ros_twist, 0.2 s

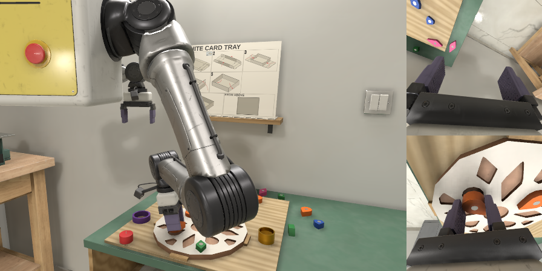R 163 -260 905, -1 -17 -98, 100 -6 0, 35. L 442 -76 1166, 0 0 -100, 0 100 0, 94. Base. Camera -552 -378 1290, 98 6 -18, 6 -100 1

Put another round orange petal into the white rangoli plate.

right_twist: {linear: {x: -0.003, y: 0.001, z: -0.023}, angular: {x: 0.00, y: 0.00, z: 0.04}}
right_gripper: {position: 0.000}
left_twist: {linear: {x: 0.000, y: 0.000, z: 0.000}, angular: {x: 0.00, y: 0.00, z: 0.00}}
left_gripper: {position: 0.094}
cmd_vel: {linear: {x: 0.000, y: 0.000}, angular: {z: 0.00}}
